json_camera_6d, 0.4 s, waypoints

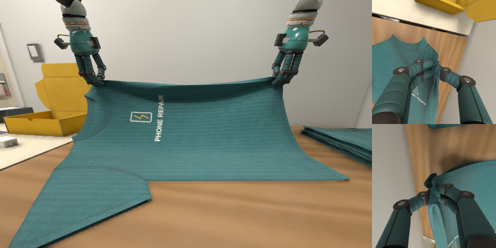R 309 -145 446, 1 82 57, -9 57 -82, 0, tips 0 -5 142, 12 8 145, -12 8 145. L -306 -148 465, 1 82 57, 3 -57 82, 0, tips 0 8 143, 12 -8 145, -12 -8 144. Base. Head 0 15. Camera 183, 0 -97 -26
{"right": {"position": [0.309, -0.145, 0.446], "rotation": [0.996, 0.049, -0.081, -0.094, 0.569, -0.817], "gripper": 0.000, "thumb": [0.000, -0.005, 0.142], "index": [0.012, 0.008, 0.145], "middle": [-0.012, 0.008, 0.145]}, "left": {"position": [-0.306, -0.148, 0.465], "rotation": [-1.000, -0.011, 0.028, 0.029, -0.568, 0.823], "gripper": 0.000, "thumb": [0.000, 0.008, 0.143], "index": [0.012, -0.008, 0.145], "middle": [-0.012, -0.008, 0.144]}, "base": [0.000, 0.000, 0.000], "head": [-0.001, 0.263]}

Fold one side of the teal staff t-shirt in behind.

{"right": {"position": [0.311, -0.202, 0.430], "rotation": [0.994, 0.060, -0.090, -0.106, 0.696, -0.711], "gripper": 0.000, "thumb": [0.000, 0.015, 0.130], "index": [0.012, -0.009, 0.136], "middle": [-0.012, -0.009, 0.137]}, "left": {"position": [-0.304, -0.207, 0.459], "rotation": [-0.999, -0.015, 0.043, 0.042, -0.694, 0.719], "gripper": 0.000, "thumb": [0.000, -0.014, 0.130], "index": [0.012, 0.009, 0.136], "middle": [-0.012, 0.008, 0.137]}, "base": [0.000, 0.000, 0.000], "head": [-0.001, 0.263]}
